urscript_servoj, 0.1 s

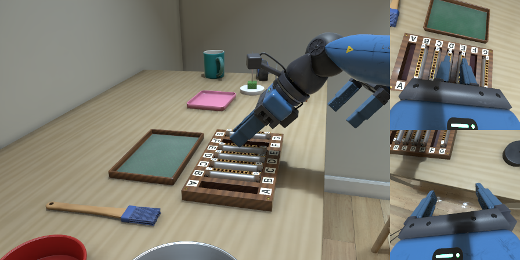R joints 29 -18 115 33 -68 128, 435 -282 63, 65 22 -73, 32 -95 0, 94. L joints -38 29 58 -30 -55 -132, 647 -108 67, 68 -1 -73, -1 -100 0, 26. Torso joints 697. Camera 540 559 371, 27 -88 -40, -96 -27 -5
servoj([0.5001, -0.3215, 2.0080, 0.5751, -1.1834, 2.2319]) # right
rq_move(0) # right
servoj([-0.6597, 0.5138, 1.0068, -0.5262, -0.9518, -2.3104]) # left
rq_move(183) # left
set_torso([0.697])

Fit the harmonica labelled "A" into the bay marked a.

servoj([0.4991, -0.3221, 2.0091, 0.5743, -1.1830, 2.2328]) # right
servoj([-0.6751, 0.5853, 0.9101, -0.4922, -0.9767, -2.3094]) # left
